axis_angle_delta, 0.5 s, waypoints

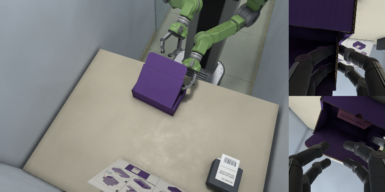R 450 -37 208, 86 -7 -50, -16 91 -39, 24, tips 18 -20 147, 18 20 146, -18 20 147, -18 -20 147. L 545 99 121, 91 3 -41, -7 99 -8, 0, tips 19 7 146, 18 -7 146, -18 -8 146, -18 6 146. Base. Camera 1069 280 1080, -36 -29 -88, -52 85 -7

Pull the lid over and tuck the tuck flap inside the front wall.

right position: 0.6 2.6 3.0; rotation: -0.65 0.38 0.66 41.9; gripper: 2.4; index: 0.0 0.0 0.0; middle: 0.0 0.0 0.0; ring: 0.0 0.0 0.0
left position: 0.0 0.0 0.0; rotation: -0.95 0.25 0.20 0.1; thumb: 0.0 -1.1 -0.5; index: 0.0 1.4 -0.7; middle: 0.0 1.7 -0.8; ring: 0.0 -1.5 -0.8
base: 0.0 0.0 0.0
